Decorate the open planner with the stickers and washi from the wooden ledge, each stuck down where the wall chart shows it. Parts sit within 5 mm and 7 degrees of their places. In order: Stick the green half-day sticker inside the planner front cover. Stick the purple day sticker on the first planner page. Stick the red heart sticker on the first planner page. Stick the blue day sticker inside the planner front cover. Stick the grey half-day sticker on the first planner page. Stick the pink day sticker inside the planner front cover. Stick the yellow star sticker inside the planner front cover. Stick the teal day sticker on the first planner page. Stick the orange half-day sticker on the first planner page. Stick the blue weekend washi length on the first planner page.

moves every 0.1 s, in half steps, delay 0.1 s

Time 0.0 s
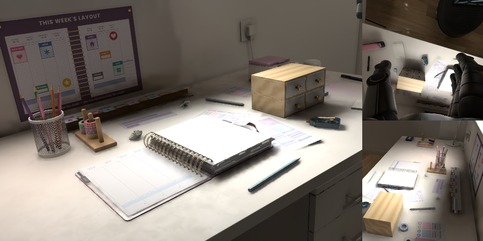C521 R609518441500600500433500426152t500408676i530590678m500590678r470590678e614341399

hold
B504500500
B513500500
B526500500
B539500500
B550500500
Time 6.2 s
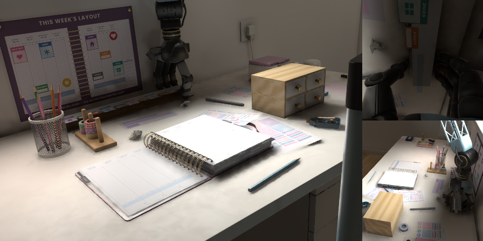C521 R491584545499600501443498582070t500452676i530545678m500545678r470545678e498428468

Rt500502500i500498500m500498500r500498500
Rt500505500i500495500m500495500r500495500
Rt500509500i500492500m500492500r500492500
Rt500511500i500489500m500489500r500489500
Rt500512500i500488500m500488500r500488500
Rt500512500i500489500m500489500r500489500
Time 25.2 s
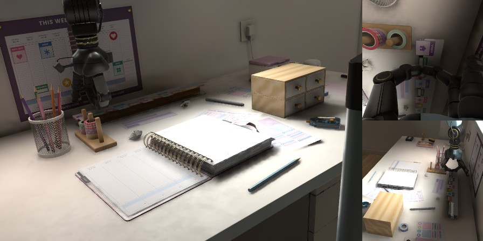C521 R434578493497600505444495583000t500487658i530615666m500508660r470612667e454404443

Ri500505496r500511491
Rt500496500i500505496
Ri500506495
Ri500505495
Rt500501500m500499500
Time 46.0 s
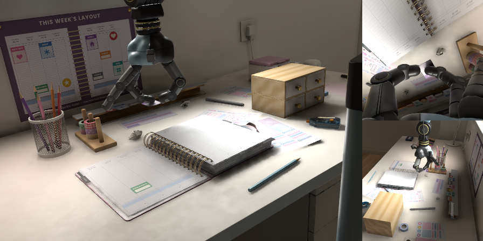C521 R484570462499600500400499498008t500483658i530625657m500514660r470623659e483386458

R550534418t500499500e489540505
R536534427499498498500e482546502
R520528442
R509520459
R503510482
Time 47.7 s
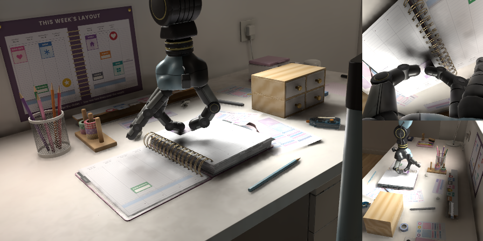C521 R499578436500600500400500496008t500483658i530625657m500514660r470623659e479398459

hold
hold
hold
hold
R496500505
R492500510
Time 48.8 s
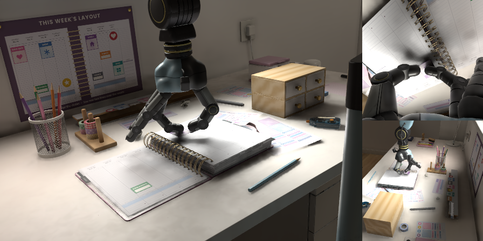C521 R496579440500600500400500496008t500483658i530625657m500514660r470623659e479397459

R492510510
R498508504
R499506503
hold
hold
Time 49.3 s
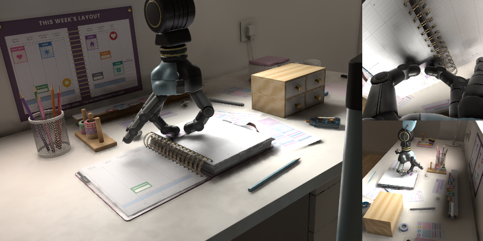C521 R494582442500600500400500496008t500483658i530625657m500514660r470623659e478399459

hold
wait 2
R498504501
R496506500501500497500
R496508500
R498508501
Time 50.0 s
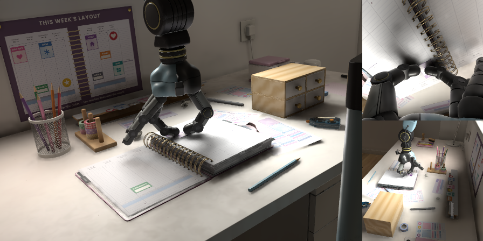C521 R494583442501600500400501496008t500483658i530625657m500514660r470623659e476400458

hold
Rm500501501
Rt500499500
hold
hold
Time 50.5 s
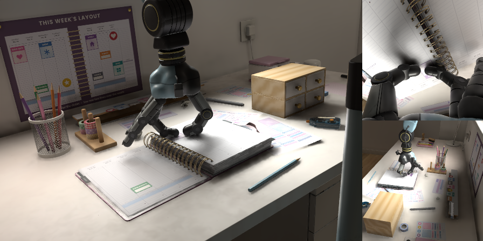C521 R494583442501600500400501496008t500483657i530625657m500514659r470623659e476400458

Rt500495501m500505502
R501502502t500491501m500509502
R503504501t500490501m500510502
R506502501t500490501m500510502
R507502500500500500500t500491502m500510503
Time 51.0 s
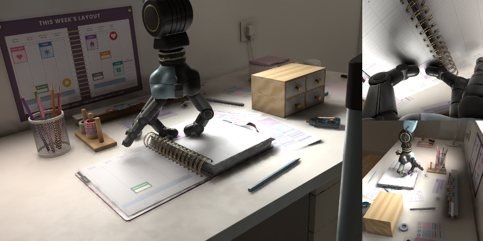C521 R494583442501600500400501496019t500477657i530625657m500519659r470623659e477401458

R504502500m500508502
Rm500506502
Rm500505502
R500496500t500504500i500499501m500499500r500501499
R501492502499500503500t500507498i500494505m500494498r500498501
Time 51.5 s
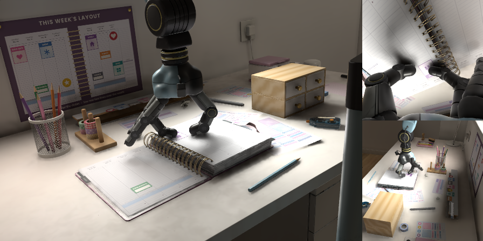C521 R495583443501600500400501496026t500474658i530624657m500524660r470623659e478400459

R501492502t500510497i500493506m500489496r500494505
Ri500493506r500492507
R499498498t500498501i500504496m500502502r500507494
Rt500497502i500506495
Rt500496502r500509492
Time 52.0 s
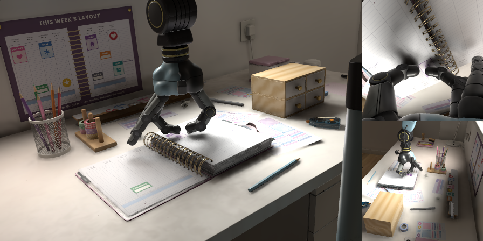C521 R495582442500600500400500496016t500479657i530622659m500518659r470621660e480399460

hold
Rt500498500m500502500
R493500504501500497500t500495500m500505500
R486500511
R481502515501500497500
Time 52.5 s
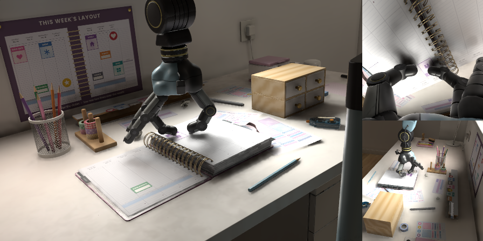C521 R494582444501600500400501496026t500474658i530625657m500524660r470625657e478399458

R483502514501500497500
R489508509501500497500
R497512502
R502510499m500501501
hold
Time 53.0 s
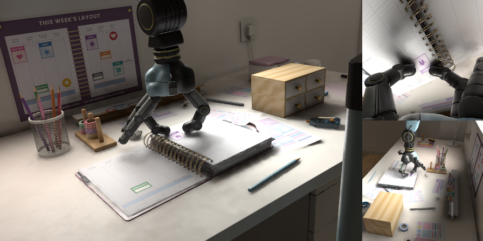C521 R491583446501600500400501496028t500473658i530625657m500525659r470625657e476399458

R502502499m500501502
R502496496m500501502
R512496492m500501502
R525498487
R534500486m500499500
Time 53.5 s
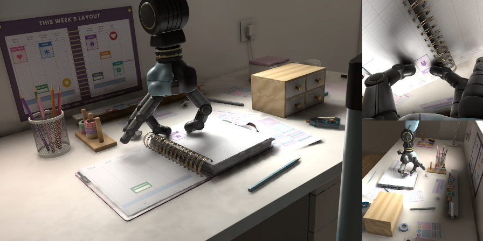C521 R495582444502600500400502496030t500472658i530625657m500526661r470625657e476399458

R532500487m500499499
R520506490
R506512494
R500510500
hold
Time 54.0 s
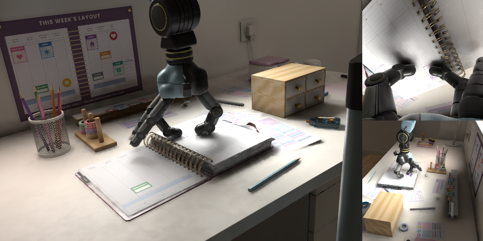C521 R498583442502600500400502496029t500472658i530625657m500524659r470625657e478401459

hold
R487492513500502500500m500502502
R472478530500506500500t500501500m500500502
R455470548500518500500t500505500m500496501
R442468558499530503500m500495500
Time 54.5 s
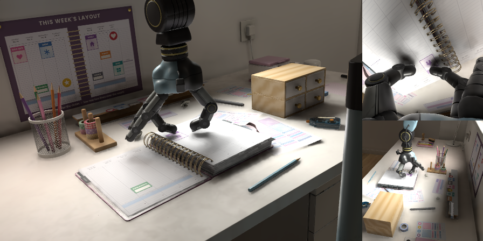C521 R493580447502600500400502502028t500473658i530625657m500525660r470625657e478396458

R436474567499536503500m500494500
R434480568500538504500t500503500m500495499
R432484567500538504500t500503500m500496500
R432488567500538504500
R433492569502538503500t500499499m500498499
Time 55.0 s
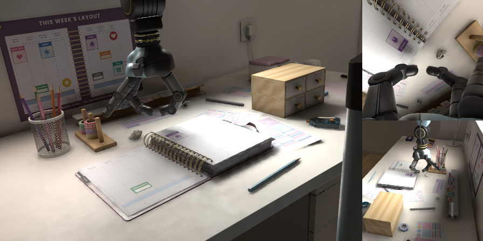C521 R475575465499600500407499536016t500479658i530625657m500518660r470625657e480390458

R431494570502538503500t500502498i500497503m500494497r500496503
R430498569503536505500t500502500i500500499m500499500r500501500
R432500567503536505500t500501500i500499500m500498500r500500501
R433504569502538503500t500501501i500502498m500503502r500502498
R433506569502538503500i500502499
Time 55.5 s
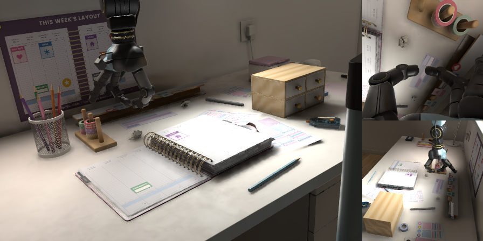C521 R457574484497600502425496566012t500480657i530624657m500515659r470625657e473393455

R433510566505536504500e457532480
R439514560505532504500m500501500e453540478
R450514548504522502500r500503497e463538483
R464514533503514501500r500503497
R483508518r500503497
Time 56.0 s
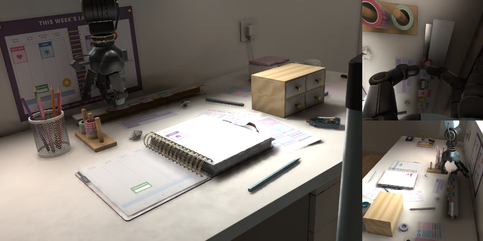C521 R442578498497600505444494583013t500480658i530625657m500517660r470618663e463403450

Rr500506495
Rr500507494
hold
hold
R502506499
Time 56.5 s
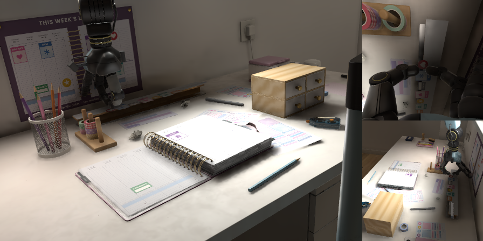C521 R442578498496600506444493583013t500480658i530625657m500517660r470624657e462404450

R503512498
R505514497
R503512498
R502512499
R500510500
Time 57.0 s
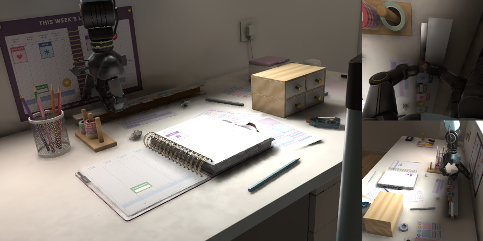C521 R443582498496600506444493583013t500480658i530625657m500517660r470625657e463406451

R500506500
hold
hold
Rt500504500m500497501
R500502500t500505500m500496501
Rt500505500
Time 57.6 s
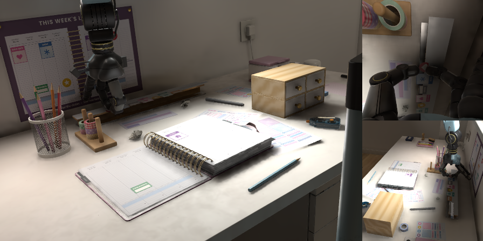C521 R443582498496600506444493582009t500482658i530625657m500515660r470625657e463407451

Rt500504500m500496500
Rt500499500m500496501
Rm500496501
Rm500496501
Rt500499500m500499500
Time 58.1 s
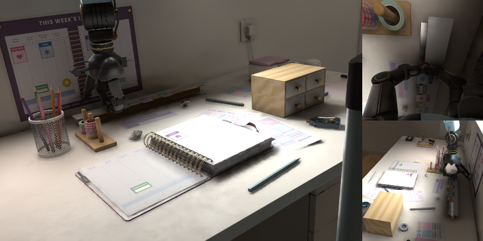C521 R443582498496600506444493583002t500483658i530625657m500509659r470625657e463407451

Rt500503499i500498501m500498499r500499501
Rt500504499i500495504m500498499r500495504
Ri500493506r500493506
R498502501i500492506r500493506
Ri500492506r500492506
Ri500492506m500498500
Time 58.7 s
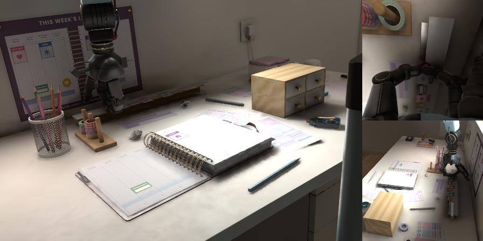C521 R443582498496600506444493583000t500486657i530615664m500507658r470617664e463407451

R498500504497500499500i500492505r500497502
R498500504496500498500i500492505r500496503
R499502503495500496500t500502500i500495503r500495503
R498500501492500495500t500503499i500497502r500496503
Rr500498501
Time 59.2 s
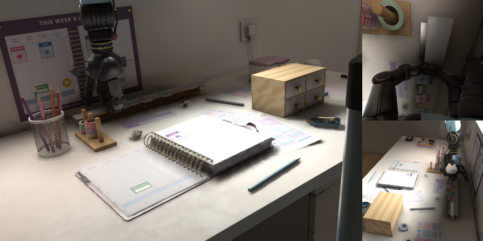C521 R443582498498600503444497583000t500486657i530607670m500507658r470609669e462409450

Rr500498501
R500500500499500498500r500499500
R500498500m500498499r500498501
R500492500500500500500r500498501
R500486500
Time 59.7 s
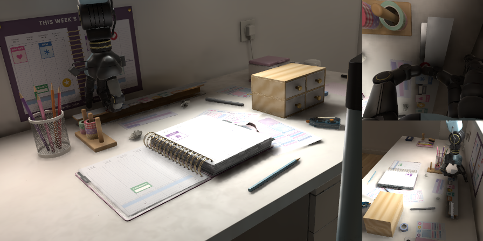C521 R443582498500600500444500583000t500487657i530605671m500507659r470607670e461408450

R500480500
R500476500
R500480500
R500488500
hold
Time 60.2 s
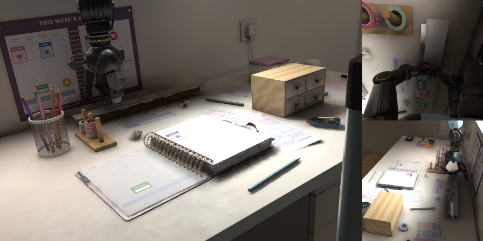C521 R443577498499600501444499583000t500487657i530605671m500507659r470606671e461404449

hold
hold
R519496488
R538492474
R561490459501498502500
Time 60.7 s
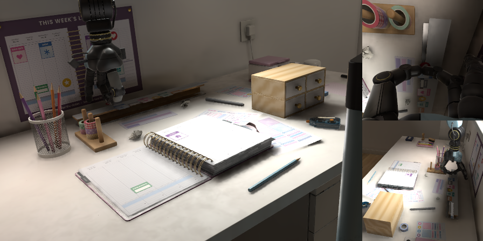C521 R446576496500600501444499583000t500487657i530605671m500507659r470606671e463401450

R576492449
R587494442503498501500
R588496437503498501500
R592498436501498502500
R592500436501498502500
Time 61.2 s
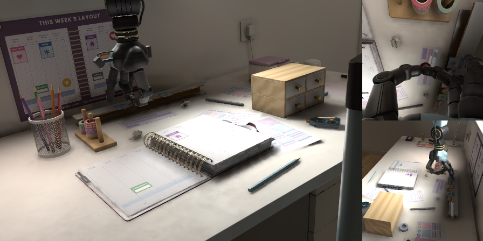C521 R468574481498600503442496581000t500487657i530605671m500507659r470606671e478392457

R592502439501498502500
R591504437501498502500
R591506437502498503500
R591510437504496502500
R584512442
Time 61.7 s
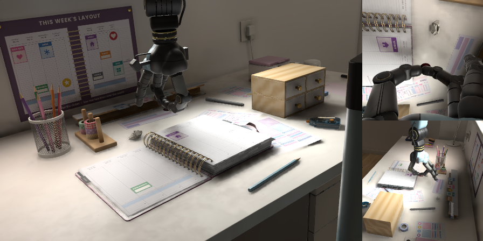C521 R494576463495600507440492579000t500487657i530605671m500507659r470606671e500391466

R573514447e576522523
R555514460500500500500e566524517
R540514474e543522511
R520508487i500502499m500499500r500501499e518510505
Ri500503498r500503498e506506501
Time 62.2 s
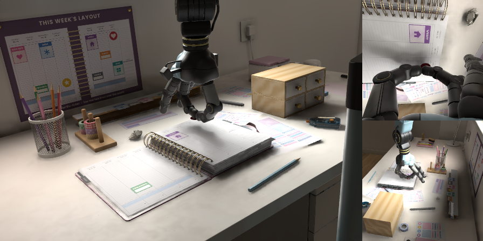C521 R505578456495600507440491579000t500487657i530606671m500507659r470606671e514396470

R502500499500500500500i500504498r500504498e500500500
Ri500503498e497502499
R500500500r500502499
Ri500501499
hold
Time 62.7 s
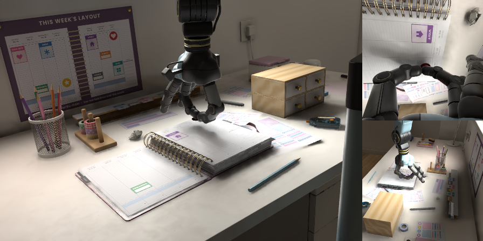C521 R505579456495600507440491579000t500487657i530610668m500507659r470610669e514396470

hold
R500508500500486500500
R499518498500476500500r500501499
R499518498500482500500t500500499i500504497m500501500r500504497
R498512501t500498500i500510493m500505500r500510492
R498506504t500496501i500513490m500507501r500513490
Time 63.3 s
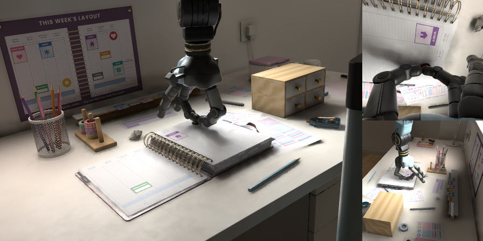C521 R505582455494600506431491572000t500487657i530612667m500508659r470612667e513399470

R497502502497500499500i500511491
R495502503493500493500m500504501r500507495
R496502505489500490500t500499500
R495500503492500491500
hold
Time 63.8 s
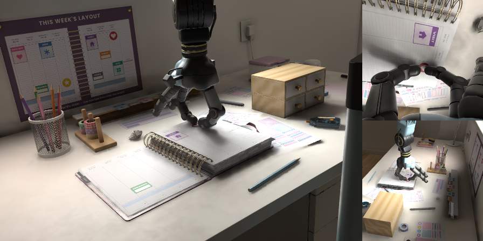C521 R504583456499600501431499572007t500483658i530624657m500514660r470625657e505398469

R500500500499500498500
hold
hold
hold
R501498502500490500500
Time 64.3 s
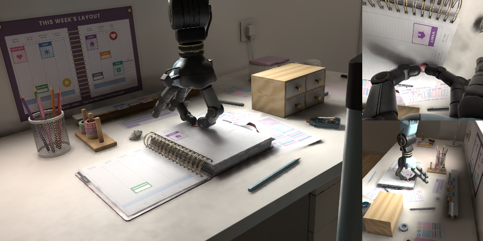C521 R504583456500600500431500572007t500483658i530625657m500515660r470625657e504398468

R504500502500482500500
R502502503499486498500
R501504502
R498504501499500498500
R500506500
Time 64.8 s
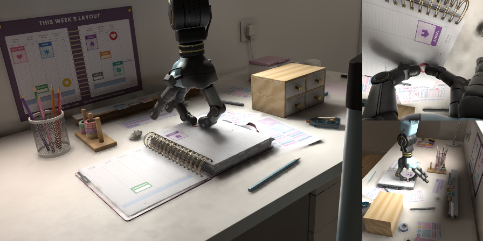C521 R504583457501600499425501566007t500483658i530625657m500515660r470625657e502399468

R500506500
hold
hold
Rt500495501m500505501
R501502497t500493501m500507501
R502502496t500492501m500508502
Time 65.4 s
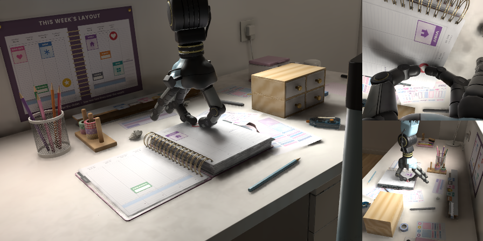C521 R505583457501600499425501566014t500480657i530625657m500518659r470625657e501399468

R504502495t500493501m500508502
Rt500494501
R503504498
hold
R502502499t500500501m500502501
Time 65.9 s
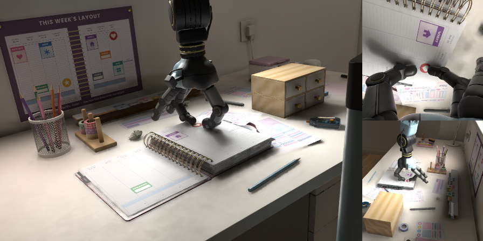C521 R505583456501600499425501566023t500475658i530625657m500522659r470625657e502399468

R502496499t500505499i500498503m500497499r500498501
R502492499501500502500t500507498i500494505m500492497r500495505
R502492499t500508497i500493506m500490496r500493506
Ri500492506r500492506
R499498498t500498502i500505496m500504503r500504496
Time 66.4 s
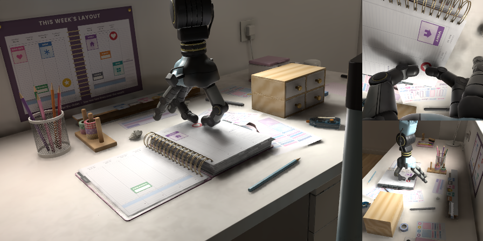C521 R506582456500600500425500566007t500482655i530617663m500513656r470617664e503398468

Rt500496502
hold
hold
R491500508502500503500r500501499
R480500517506500506500
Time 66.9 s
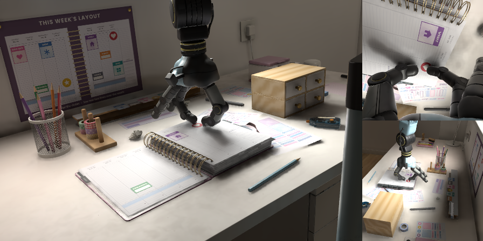C521 R505582456499600500425499566018t500478657i530625657m500519660r470624657e504397468

R476500522507500507500
R478500521507500507500
R487506513
R496512505
R500510500
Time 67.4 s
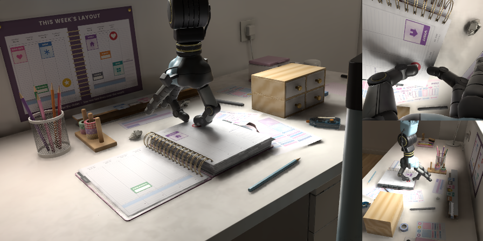C521 R500583460495600505425493566018t500478657i530625657m500520660r470624657e506399469

hold
hold
R484494512t500499502
R468482528500502500500t500498502m500501500
R445476544500506500500
R431474559500510500500t500499500
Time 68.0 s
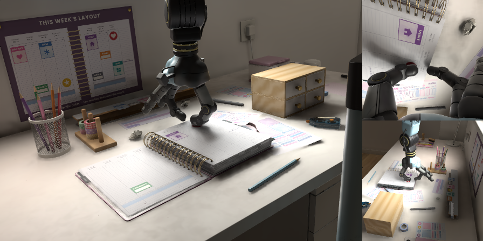C521 R496581464495600505426493566019t500477658i530625657m500520660r470624657e502396467

R420478568500514500500m500501500
R416484573500514500500
R414488574501514502500
R416492573501512502500
R416496573500512500500
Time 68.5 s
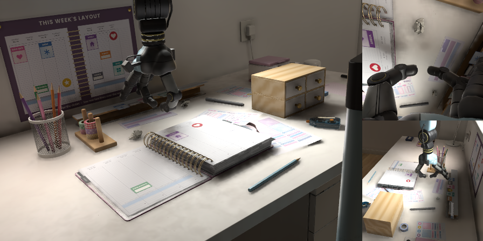C521 R475576482495600505434493575021t500477658i530625657m500521660r470624657e486394461

R415500571500514500500
R419504566501512502500
R431508559503510501500
R447508548503508501500
R461508532
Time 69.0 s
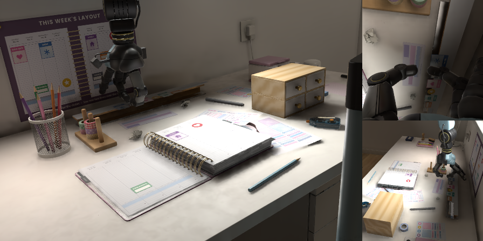C521 R455577500496600505443493582021t500477658i530625657m500521660r470624657e472402456

R480504517
hold
hold
R500500500500500500500
hold
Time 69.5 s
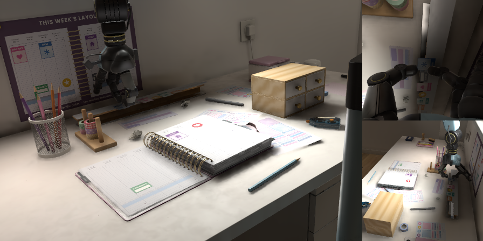C521 R451578503496600506444493582021t500477658i530625657m500521660r470624657e470403455

hold
hold
R500510500
R500522500
R499522498
